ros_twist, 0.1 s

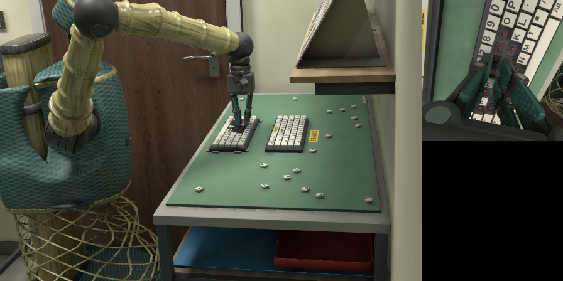R 640 -186 56, 0 -7 -100, -100 9 0, 14. Base. Camera 804 -1936 600, -14 93 -33, 99 13 -7

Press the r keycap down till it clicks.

twist: {linear: {x: 0.000, y: 0.000, z: 0.000}, angular: {x: 0.00, y: 0.00, z: 0.00}}
gripper: {position: 0.001}
cmd_vel: {linear: {x: 0.000, y: 0.000}, angular: {z: 0.00}}
